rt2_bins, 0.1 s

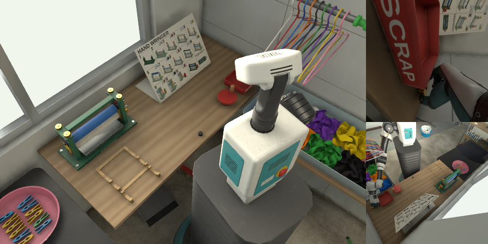R 566 -594 18, 32 -66 -67, 90 43 1, 23, tips 15 19 124, 16 72 125, 6 43 69, -10 40 61, -21 40 55. Base. Camera -351 495 1255, 52 -34 -78, -55 -84 0

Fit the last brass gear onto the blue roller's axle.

0 131 137 141 137 127 129 231 127 122 130 127 134 130 128 128 127 128 128 127 128 128 128 128 128 128
